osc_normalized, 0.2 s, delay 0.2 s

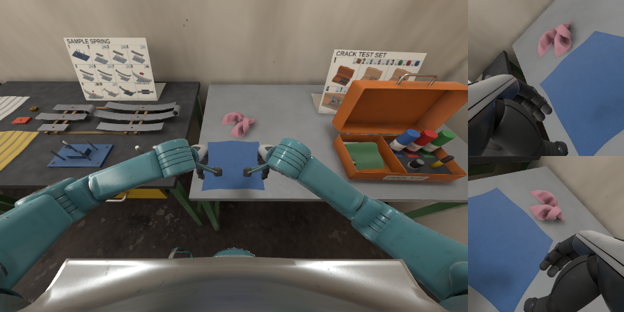R 408 -99 929, -5 0 -100, 100 1 -5, 45, tips 15 17 124, 21 77 125, 4 77 125. L 407 107 930, -5 0 -100, -100 0 5, 44, tips 15 -17 124, 21 -77 125, 4 -76 125. Base. Head 0 54. Camera 126 0 1399, 58 0 -81, 0 -100 0

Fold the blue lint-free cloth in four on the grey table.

[-0.056, 0.001, -0.150, 0.000, 0.000, 0.000, 0.05, 0.000, 0.000, 0.000, 0.000, 0.000, 0.000, 0.000, 0.000, 0.000, -0.059, 0.001, -0.149, 0.000, 0.000, 0.000, 0.07, 0.000, 0.000, 0.000, 0.000, 0.000, 0.000, 0.000, 0.000, 0.000, 0.000, 0.000, 0.000, 0.000, 0.000]
